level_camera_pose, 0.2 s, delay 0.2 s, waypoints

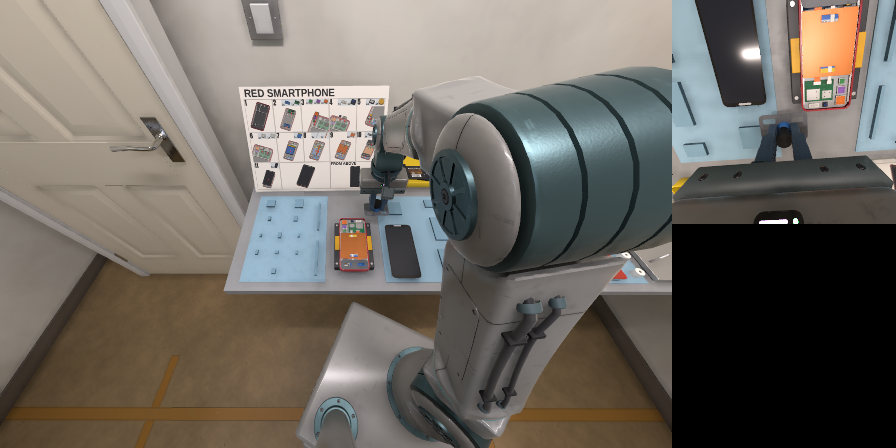R 116 489 407, 0 100 0, -100 0 0, 19. Base. Head 26 55. Camera 552, 0 82 57, 100 0 0
R529622352500600500400500500019 B500500500 E500500

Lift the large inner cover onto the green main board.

R514622343500600500400500500000 B500500499
